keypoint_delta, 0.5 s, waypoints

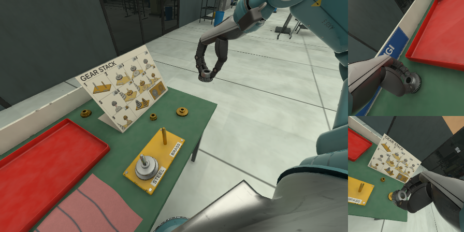R 102 186 358, 0 100 -1, -62 1 79, 22, tips 15 27 124, 24 66 125, 6 62 124. L -742 497 7, 0 100 0, 48 0 -88, 23, tips 15 -28 124, 24 -67 125, 6 -65 125. Base. Camera 524, 0 73 68, 100 0 0

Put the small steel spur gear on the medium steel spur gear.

R500499500491501511509501488t504533487i497478491m500490495 L546440526491501512508501487t504466486i497519494m500516493 B500500500
